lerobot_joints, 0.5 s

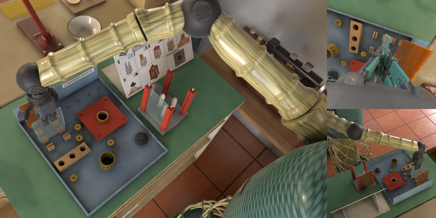R joints 110 0 54 71 -57 -65 -22, 838 165 152, 1 0 -100, 98 -18 1, 3. Torso joints 724. Base. Camera 356 394 1056, 19 -50 -85, -79 -59 17
{"j1.pos": 109.5, "j2.pos": 0.0, "j3.pos": 53.8, "j4.pos": 71.0, "j5.pos": -57.4, "j6.pos": -64.8, "j7.pos": -22.4, "grip.pos": 2, "t1.pos": 724.4, "forward.pos": 0.0, "left.pos": 0.0, "turn_left.pos": 0.0}

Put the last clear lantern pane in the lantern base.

{"j1.pos": 111.8, "j2.pos": 0.3, "j3.pos": 54.4, "j4.pos": 71.1, "j5.pos": -55.8, "j6.pos": -66.5, "j7.pos": -23.0, "grip.pos": 0, "t1.pos": 724.4, "forward.pos": 0.1, "left.pos": 0.0, "turn_left.pos": 0.0}
